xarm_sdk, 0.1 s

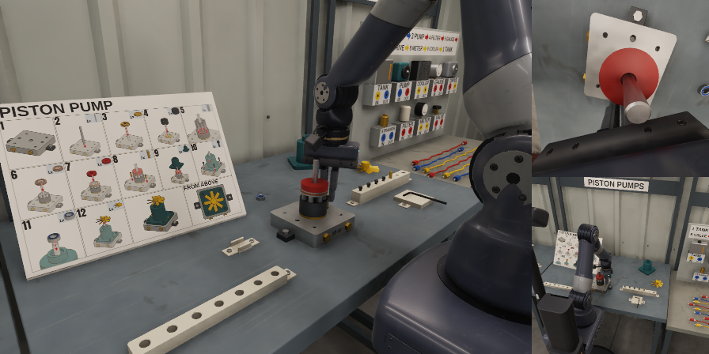R 408 -43 59, 0 0 -100, 87 50 0, 6. Base. Camera -19 519 352, 70 -62 -34, -66 -75 1
arm.set_servo_cartesian([408.3, -42.9, 58.6, -179.9, 0.0, 119.8])
arm.set_gripper_position(50)
base.move(0.0, 0.0, 0.0)

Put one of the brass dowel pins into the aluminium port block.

arm.set_servo_cartesian([407.5, -42.9, 51.4, -179.9, 0.0, 119.8])
arm.set_gripper_position(0)
